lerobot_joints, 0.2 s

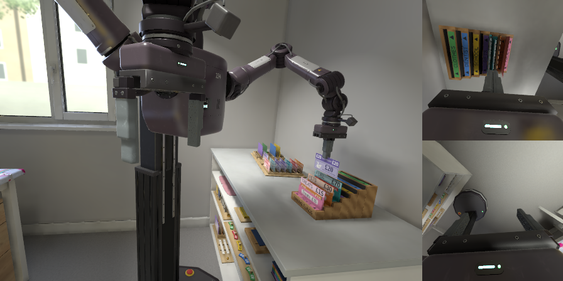R joints 18 135 -9 130 -68 41 127, 318 -383 1134, 0 0 -100, 0 -100 0, 110. L joints -40 135 24 105 -56 25 89, 477 334 1003, 0 0 -100, -75 -66 0, 0. Torso joints 760. Base. Camera 523 -589 1198, -53 83 -19, 84 55 4
{"right_j1.pos": 17.9, "right_j2.pos": 135.5, "right_j3.pos": -8.6, "right_j4.pos": 130.0, "right_j5.pos": -68.3, "right_j6.pos": 40.6, "right_j7.pos": 127.1, "right_grip.pos": 100, "left_j1.pos": -40.5, "left_j2.pos": 135.5, "left_j3.pos": 23.9, "left_j4.pos": 104.6, "left_j5.pos": -56.1, "left_j6.pos": 25.2, "left_j7.pos": 89.5, "left_grip.pos": 0, "t1.pos": 759.7, "forward.pos": 0.0, "left.pos": 0.0, "turn_left.pos": 0.0}

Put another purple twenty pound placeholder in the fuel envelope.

{"right_j1.pos": 17.8, "right_j2.pos": 135.5, "right_j3.pos": -8.5, "right_j4.pos": 130.0, "right_j5.pos": -68.3, "right_j6.pos": 40.6, "right_j7.pos": 127.2, "right_grip.pos": 100, "left_j1.pos": -43.4, "left_j2.pos": 135.6, "left_j3.pos": 23.8, "left_j4.pos": 103.5, "left_j5.pos": -54.2, "left_j6.pos": 23.7, "left_j7.pos": 89.6, "left_grip.pos": 0, "t1.pos": 759.6, "forward.pos": -0.1, "left.pos": 0.1, "turn_left.pos": 0.0}
